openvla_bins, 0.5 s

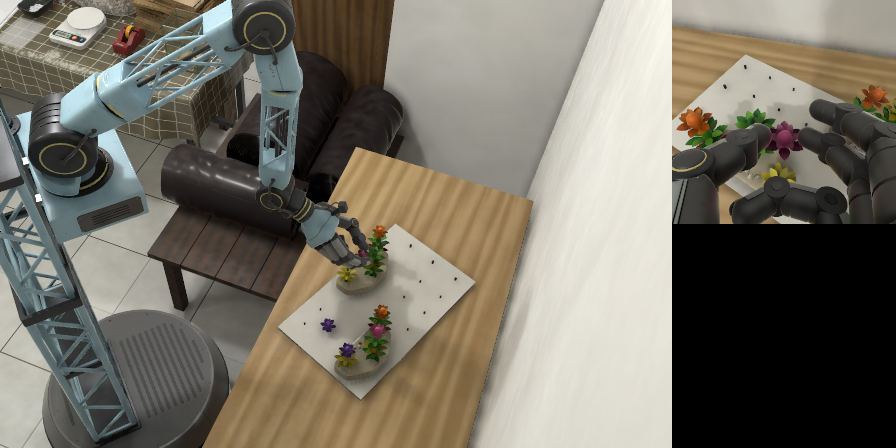R 59 72 1781, 74 56 38, -24 75 -62, 25, tips 0 -25 176, 30 32 178, 0 24 178, -30 -25 119. Base. Camera 2470, 4 -62 -79

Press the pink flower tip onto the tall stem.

154 103 130 125 128 129 17 128 128 128 128 128 128 128 128 128 128 128 128 128 128 128
